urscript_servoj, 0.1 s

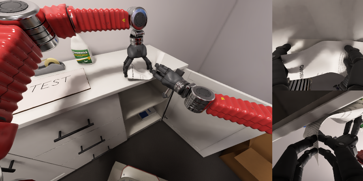R joints 90 40 -87 122 -13 -39 23, 620 33 873, 73 68 -1, -62 67 41, 0, tips 19 -6 147, 18 6 148, -18 7 148, -18 -7 148. L joints 127 29 -104 83 -71 87 -8, 623 139 838, 1 -3 -100, 50 -86 3, 126, tips 18 71 147, 18 -71 146, -18 -70 146, -18 75 144. Torso joints 197. Head 16 44. Camera 191 22 1119, 69 20 -70, 28 -96 0
servoj([1.5685, 0.7025, -1.5144, 2.1349, -0.2260, -0.6730, 0.3969]) # right
rq_move(255) # right
set_thumb([0.019, -0.006, 0.147]) # right
set_index([0.018, 0.006, 0.148]) # right
set_middle([-0.018, 0.007, 0.148]) # right
set_ring([-0.018, -0.007, 0.148]) # right
servoj([2.2160, 0.5043, -1.8070, 1.4563, -1.2361, 1.5239, -0.1345]) # left
rq_move(1) # left
set_thumb([0.018, 0.071, 0.147]) # left
set_index([0.018, -0.071, 0.146]) # left
set_middle([-0.018, -0.070, 0.146]) # left
set_ring([-0.018, 0.075, 0.144]) # left
set_torso([0.197])
set_head([0.2789, 0.7691])

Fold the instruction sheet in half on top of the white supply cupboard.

servoj([1.5653, 0.7034, -1.5063, 2.1395, -0.2348, -0.6726, 0.4021]) # right
set_thumb([0.019, 0.027, 0.125]) # right
set_index([0.018, -0.038, 0.113]) # right
set_middle([-0.018, -0.037, 0.113]) # right
set_ring([-0.018, 0.037, 0.113]) # right
servoj([2.2216, 0.5064, -1.8199, 1.4674, -1.2419, 1.5433, -0.1177]) # left
rq_move(2) # left
set_middle([-0.018, -0.070, 0.147]) # left
set_ring([-0.018, 0.061, 0.149]) # left
